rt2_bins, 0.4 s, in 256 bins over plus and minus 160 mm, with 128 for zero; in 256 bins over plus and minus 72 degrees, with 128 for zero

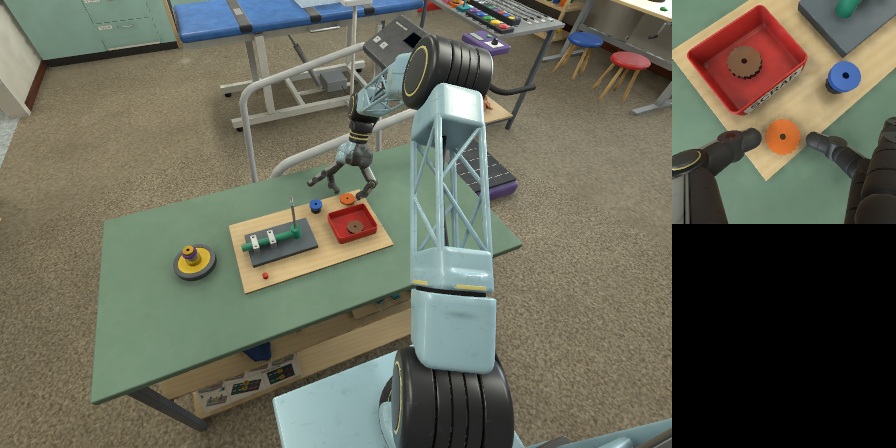R 745 -131 839, -34 30 -89, 65 76 1, 56, tips 0 -41 165, 30 125 157, 0 39 167, -30 125 157. Base. Head -20 50. Camera 13 177 1629, 60 -22 -77, -34 -94 0

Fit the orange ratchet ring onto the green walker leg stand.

0 128 128 115 128 128 128 161 128 128 128 128 128 128 128 128 128 128 128 128 128 128 128 128 128
